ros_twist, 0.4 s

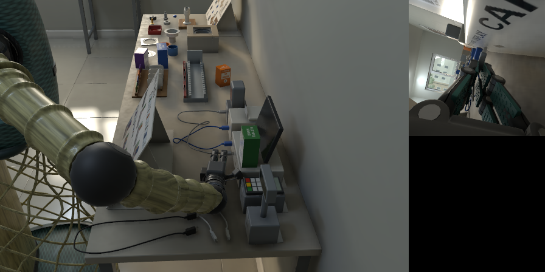R 696 -228 41, 36 93 -8, 0 -8 -100, 8. Base. Camera 393 -1217 853, 20 79 -58, 97 -24 1

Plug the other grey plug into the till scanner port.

twist: {linear: {x: 0.011, y: 0.000, z: -0.001}, angular: {x: 0.00, y: 0.00, z: 0.00}}
gripper: {position: 0.005}
cmd_vel: {linear: {x: 0.000, y: 0.000}, angular: {z: 0.000}}
